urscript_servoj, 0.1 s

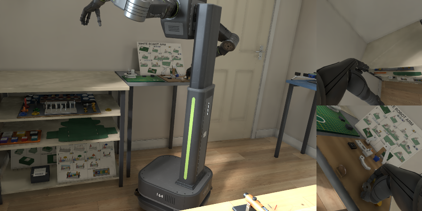R joints -59 17 31 113 33 -28 8, 161 -457 819, 1 -1 -100, 90 -43 1, 13, tips 13 21 105, 13 58 105, 5 36 62, -8 34 55, -18 33 50. L joints -60 74 79 131 80 -76 26, 378 402 1196, 0 0 -100, -100 0 0, 81, tips 13 10 103, 18 -89 104, 3 -90 105, -11 -90 102, -24 -88 86. Torso joints 845. Base. Camera -635 1472 1205, 46 -84 -29, -86 -50 6
servoj([-1.0305, 0.2989, 0.5364, 1.9731, 0.5751, -0.4880, 0.1450]) # right
rq_move(212) # right
set_thumb([0.013, 0.021, 0.105]) # right
set_index([0.013, 0.058, 0.105]) # right
set_middle([0.005, 0.036, 0.062]) # right
set_ring([-0.008, 0.034, 0.055]) # right
set_little([-0.018, 0.033, 0.050]) # right
servoj([-1.0388, 1.2981, 1.3856, 2.2848, 1.4000, -1.3288, 0.4588]) # left
rq_move(0) # left
set_thumb([0.013, 0.010, 0.103]) # left
set_index([0.018, -0.089, 0.104]) # left
set_middle([0.003, -0.090, 0.105]) # left
set_ring([-0.011, -0.090, 0.102]) # left
set_little([-0.024, -0.088, 0.086]) # left
set_torso([0.845])
set_base([0.000, 0.000, 0.0000])

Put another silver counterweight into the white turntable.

servoj([-1.0286, 0.2986, 0.5351, 1.9699, 0.5744, -0.4848, 0.1440]) # right
rq_move(255) # right
set_thumb([0.013, 0.022, 0.104]) # right
set_index([0.012, 0.058, 0.105]) # right
servoj([-1.0388, 1.2990, 1.3857, 2.2848, 1.4000, -1.3291, 0.4596]) # left
set_base([0.000, 0.000, 0.0002])
